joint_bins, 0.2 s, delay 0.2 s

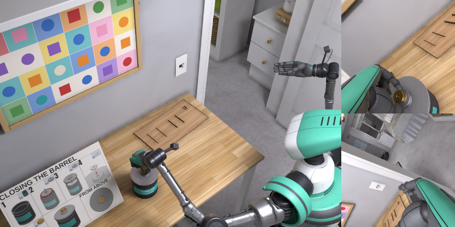R joints 50 51 32 129 -98 92 -63, 448 -291 315, 50 86 -1, 79 -47 -39, 96, tips 15 -12 123, 21 106 124, 4 106 125, -13 107 122, -28 104 102. L joints 96 68 -42 76 80 -90 -6, 583 475 149, 1 -1 -100, -99 16 -1, 11, tips 11 -28 124, 19 -62 125, 7 -45 69, -10 -41 62, -21 -41 56. Torso joints 145. Base. Camera -101 1040 1394, 48 -50 -72, -71 -70 1

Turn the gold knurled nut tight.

128 128 128 128 128 128 128 255 128 128 128 128 128 128 128 128 128 128 128 128 128 128 128 128 128 128 128 128 128 128 0 127 126 128 129 129 128 128 128 128 128 128 128 128 128 128 128 128 128 128
